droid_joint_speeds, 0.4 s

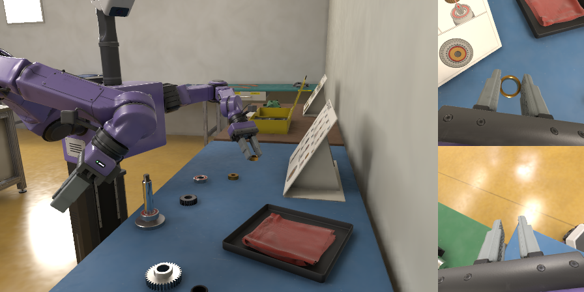R joints 143 46 28 93 -21 -145 25, 443 -461 202, -41 -57 -71, -81 58 0, 24. L joints 110 86 66 138 -101 -54 -132, 478 220 118, 63 -33 -71, -47 -88 0, 32. Torso joints 706. Base. Camera 1025 -782 466, -55 79 -27, 83 56 -2

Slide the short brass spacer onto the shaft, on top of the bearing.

[0.00, 0.00, 0.00, 0.00, 0.00, 0.00, 0.00, 0.75, 0.16, -0.49, 0.40, 0.12, 0.45, -0.35, 0.43, 0.76, -0.001, 0.000, 0.000, 0.000]
